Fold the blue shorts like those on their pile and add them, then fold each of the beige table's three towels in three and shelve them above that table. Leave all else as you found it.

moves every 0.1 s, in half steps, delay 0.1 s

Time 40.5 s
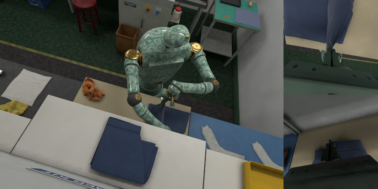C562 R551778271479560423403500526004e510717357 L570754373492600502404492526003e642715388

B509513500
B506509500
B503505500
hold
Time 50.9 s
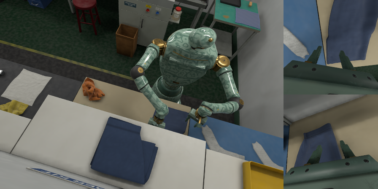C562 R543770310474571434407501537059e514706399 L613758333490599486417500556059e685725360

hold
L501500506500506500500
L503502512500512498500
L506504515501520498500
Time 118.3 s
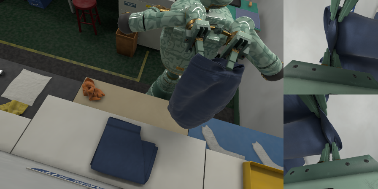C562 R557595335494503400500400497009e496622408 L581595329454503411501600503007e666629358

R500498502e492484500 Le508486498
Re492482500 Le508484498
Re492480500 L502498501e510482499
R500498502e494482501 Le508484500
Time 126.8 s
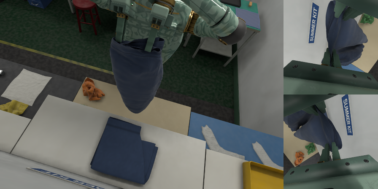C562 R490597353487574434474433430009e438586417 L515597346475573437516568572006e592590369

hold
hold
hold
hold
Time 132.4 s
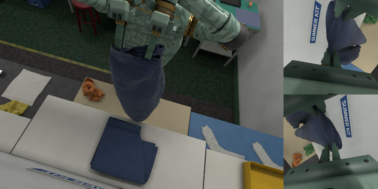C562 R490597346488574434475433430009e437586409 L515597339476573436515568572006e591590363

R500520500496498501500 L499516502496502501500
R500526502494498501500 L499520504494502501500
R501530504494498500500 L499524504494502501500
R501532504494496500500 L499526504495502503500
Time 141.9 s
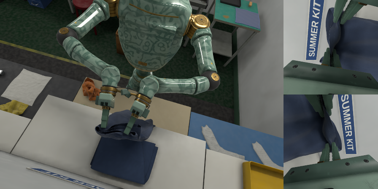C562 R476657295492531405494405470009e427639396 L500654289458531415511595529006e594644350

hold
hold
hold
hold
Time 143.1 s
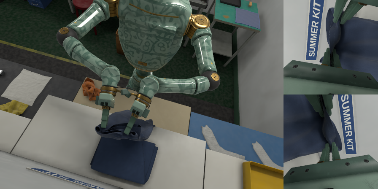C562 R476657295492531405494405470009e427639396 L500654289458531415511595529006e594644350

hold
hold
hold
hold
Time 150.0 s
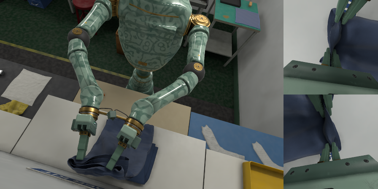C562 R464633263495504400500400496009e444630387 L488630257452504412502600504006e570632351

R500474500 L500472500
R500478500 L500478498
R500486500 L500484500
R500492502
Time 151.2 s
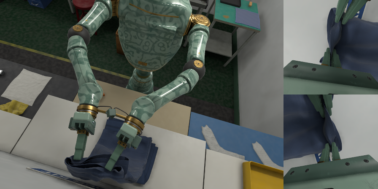C562 R464628263495504400500400496009e445627387 L488625256452504412502600503006e569628352

hold
hold
R500506502 L500504502
R501516504 L500514502
R501526504502500500500 L501526504502500500500
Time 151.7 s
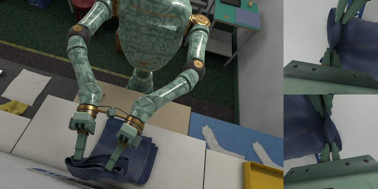C562 R464628263495504400500400496009e445627387 L488625256452504412502600503006e569629352

R503534505 L501534506
R504538507502500500500 L502538508501500498500
R504542509504500501500 L502542510
R502542510 L502540510502500500500
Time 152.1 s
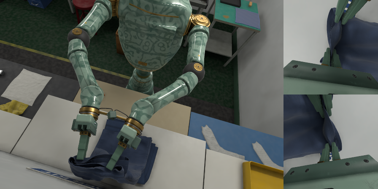C562 R464636264495505400499400495009e443631387 L488633257453506412503600505006e570633351

R502542510504500499500e491514506 L503542512504500499500
R502540510504500499500 L503542512
R505540511504500501500 L503542512501500498500
R505542513504500501500 L503542514504500499500
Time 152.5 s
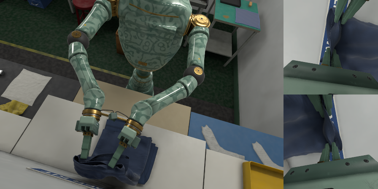C562 R465645265495508400499400492009e442635388 L488642259453508412504600507006e573638351

R504540515504500499500 L503542514504500499500
R504542515504500499500 L504542515503500497500e512514499
R504540515506500499500 L506540517505500497500
R506540517506502500500 L506540517
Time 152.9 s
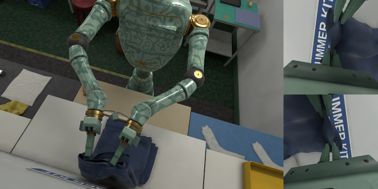C562 R466654268495511401499401489009e440640389 L489651262453511412505599510006e575643351

R507538519504502501500 L505540519504498499500
R507538519504502499500 L507540521505498497500
R505538519506500499500 L505538521
R505536521506500500500 L505540521505500497500
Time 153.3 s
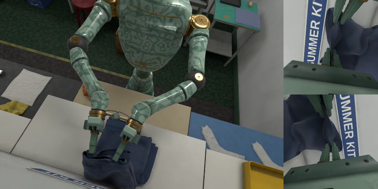C562 R467663272494515401499401485009e438644390 L490660265454515412507599513006e578647351

R508536523506500500500e491510506 L508536523506498499500
R508532525506502499500e491506506 L508536525508498498500
R508532525508502498500 L507534527507500496500
R507534527508500498500 L507534529507500496500
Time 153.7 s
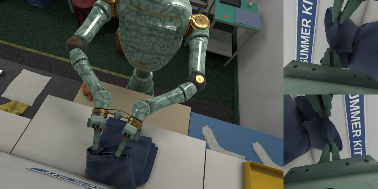C562 R468671276494519402498402481009e436647392 L492668270455519413508598517006e580651351

R507532527508500498500 L510534531507498496500
R509530529508502498500 L510532531508498498500
R510528531508502500500 L510532532508500498500
R509524529508500500500 L510526531507500496500
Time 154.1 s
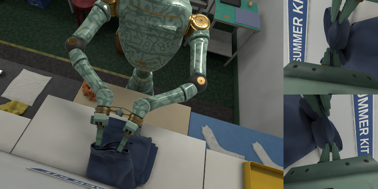C562 R470678282493525403497403475009e434649394 L493676276456525414510597523006e584654352

R508520525508500498500 L509524529507500496500
R505516519 L505516521
R503510514502500500500 L504510515502498500500
R502504508502500500500 L502506510502500500500
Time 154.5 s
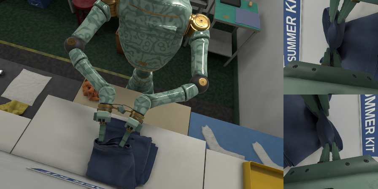C562 R471683287493530405496405471009e432651395 L495681282457530415512595527006e587657352

L501502504502500500500
hold
hold
hold
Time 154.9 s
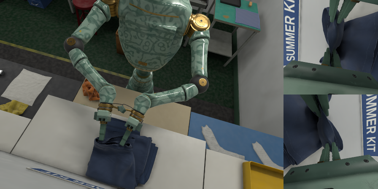C562 R471683288493531405496405470009e431651395 L495682282457531415512595528006e587657353

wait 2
R504500507 L502500508e503494497
R503502514 L504502515502500500500
R505504521502502500500 L505504521
R506504525e491498506 L506504525502498500500
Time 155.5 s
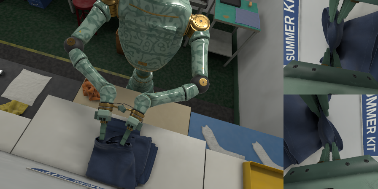C562 R472684289493531405496405470009e431652396 L496683284457531415512595529006e588657352

R507506529 L509508529
R507508529502500501500 L510510531501498498500
R509512529504502501500 L508512531503500497500
R509510527 L507512529504500499500
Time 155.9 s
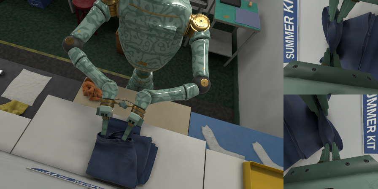C562 R474686296492532406496405468009e428653398 L498685290458533415513595530006e591659353

R507512527502502500500 L507516529
R507514527502500500500 L507516529502498500500
R507516527504500499500 L509516527503498497500
R506516525 L509518527503500497500
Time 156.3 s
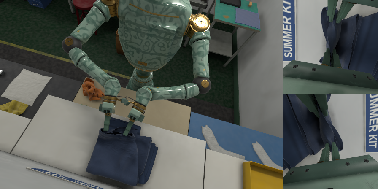C562 R475688301491534406495406466009e427655399 L499688295459534415513594532006e593662354

R508518523504500499500 L507520527504500499500
R507520521504500501500 L506522525504500499500
R505522519504500501500 L505524521503500497500
R504526515504500499500e499506502 L504526517503500497500
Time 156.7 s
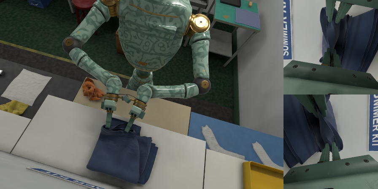C562 R477692305491537407495407464009e426657401 L500692301459537416514593534006e594665356

R503526512504500499500 L503526514504500499500
R502522508504500499500 L502524510504500499500e500502502
R501520506504500501500 L503518505503500497500
R501514504 L501512504
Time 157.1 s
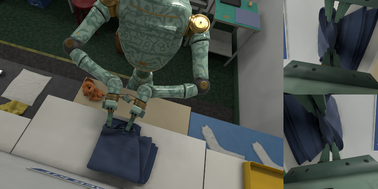C562 R477698308492540409494408461009e427659401 L501698303460540417516592536006e595666356

R501506504502500500500 L501508504502500500500
R500500502 L500502502
hold
hold
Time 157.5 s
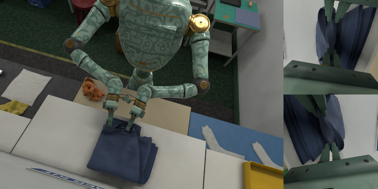C562 R477700308492541409495409460009e427659401 L501700304460541418516591537006e595667357

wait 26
R500496502498500500511 L501494504500500500514
R501492506496500501520 L502490508498500500523
R503492512496500499500 L505490511497500503500
R504494517496500499505 L506494517497500503505
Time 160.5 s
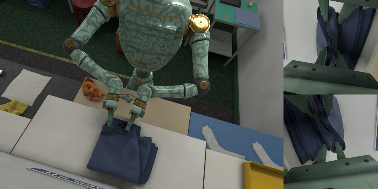C562 R477699309492539408495408461029e426659402 L501699304460540418516592537029e595667357

R505494521496500501500 L507496521496500501500
R506494523496500501500 L506496525496500501500
R506496525496500501500 L506496525497500503500
R506498525 L506496523
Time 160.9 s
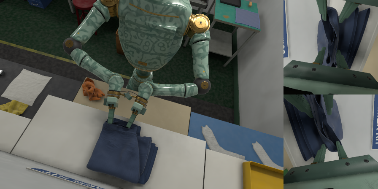C562 R478698313492537407495407463034e425661404 L503698308459537417515593534034e597669358

R508498523498500500500 L506496523498500500500
R508496523 L506496523
R506496523 L506496525
R506496525 L508498525
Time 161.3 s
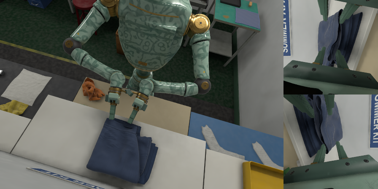C562 R480697319492535407495406465034e424663406 L504697314459536416514593533034e599671359

R506496525498500499500e495504505 L508498523498500500500
R506496523e497502503 L506496523e507504502
R508496523 L506496523e504502501
R508498523 L506496523
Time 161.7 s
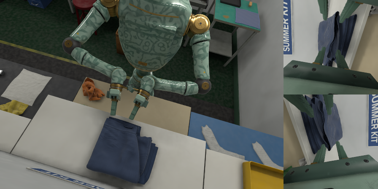C562 R481697323492534406495406466034e423664407 L506697319459535416514594532034e600673360

R505498521 L506498523
R504496517 L505496519
R503498514 L503498514
R502498510 L502498508
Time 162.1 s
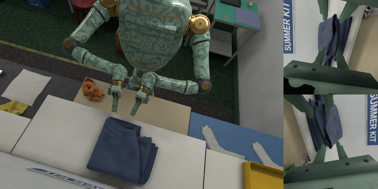C562 R482696327492534406495406466034e422665408 L507696323459535416514594532034e601674361

R501498506 L501498506
hold
hold
hold
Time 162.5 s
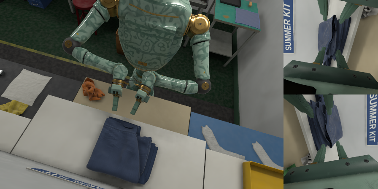C562 R483696329492535407495406466034e422666409 L507696324459535416514594532034e601674361

R498494507501504498503 L507496502503498503503
R495488514502506491505 L514490507508496506505
R495484520505506486500 L523482511513492509500
R494478526508508482503 L528476513515490511503
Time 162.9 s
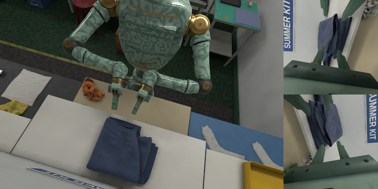C562 R482694330491536407490407465039e422666409 L509694325460537416510593536039e603675362

R491476531511510479500 L530474513518490512500
R490474532511512477500 L533474514520488513500
R490472532511512477500 L535474516520488515500
R491472531511512479505 L535472516520488515505
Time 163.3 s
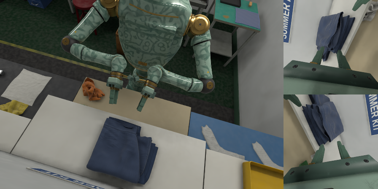C562 R480689337490544411472413460042e419666412 L516689328462545419498587549042e607675363

R491474531511512479500e491494506 L535472516520488513500e519492503
R491474531509512477500e491490506 L535474514520488513500
R491474529509512479500e491494506 L530476513519488512500
R492478525508510482503e493496506 L526480512517490510503
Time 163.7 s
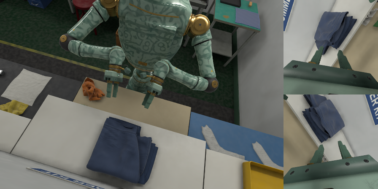C562 R478683344491552415455422457047e417665414 L524683331464553423484578561047e612674364

R494484518507508486500 L519484510513492509500
R497490513504506491500 L514488507508494506500
R500494506
R499498502
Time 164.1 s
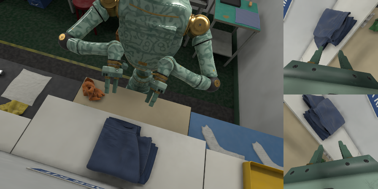C562 R477680347491557418445429456050e415664415 L527680333465557426476572566050e614673365

hold
L500498500
hold
B497497500
B493492500
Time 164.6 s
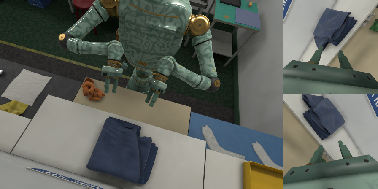C562 R477680347491557418446428456050e415664416 L527680333465557426476572566050e614673365

R499498504 B488487500
L496498507500500500500 B483482500
B478477500
B474472501
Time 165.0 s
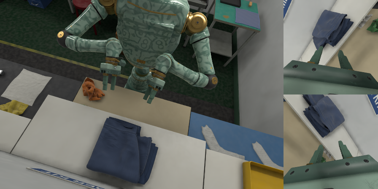C562 R474680353491557418446428456050e412664421 L524680339465557426476571566050e611673371

B472469501
B470467500
B469467500
B468466500
